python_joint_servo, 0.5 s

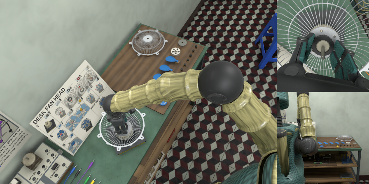R joints 147 -14 22 98 -2 -47 161, 707 86 128, 0 0 -100, -73 69 0, 51. Torso joints 560. Base. Camera 246 274 1201, 43 -30 -85, -71 -70 -11
arm.servo_j([2.569, -0.240, 0.391, 1.707, -0.033, -0.816, 2.806])
arm.gripper.move(0.051)
torso.move(0.560)
base.move(0.000, 0.000, 0.000)

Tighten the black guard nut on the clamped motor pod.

arm.servo_j([2.570, -0.241, 0.391, 1.706, -0.031, -0.817, 2.804])
arm.gripper.move(0.048)
